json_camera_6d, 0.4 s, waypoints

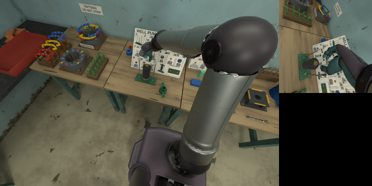R 52 -225 739, 12 41 90, -55 -73 40, 29, tips 15 25 124, 24 69 125, 6 69 125, -10 40 65, -21 39 59. Base. Head 17 61. Camera 777, 0 -48 -88
{"arm": {"position": [0.052, -0.225, 0.739], "rotation": [-0.826, 0.546, -0.142, -0.552, -0.729, 0.404], "gripper": 0.029, "thumb": [0.015, 0.025, 0.124], "index": [0.024, 0.069, 0.125], "middle": [0.006, 0.069, 0.125], "ring": [-0.010, 0.040, 0.065], "little": [-0.021, 0.039, 0.059]}, "base": [0.000, 0.000, 0.000], "head": [0.291, 1.066]}

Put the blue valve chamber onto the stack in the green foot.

{"arm": {"position": [0.052, -0.252, 0.691], "rotation": [-0.826, 0.546, -0.142, -0.552, -0.729, 0.404], "gripper": 0.029, "thumb": [0.015, 0.025, 0.124], "index": [0.024, 0.069, 0.125], "middle": [0.006, 0.069, 0.125], "ring": [-0.010, 0.039, 0.065], "little": [-0.021, 0.039, 0.058]}, "base": [0.000, 0.000, 0.000], "head": [0.290, 1.066]}
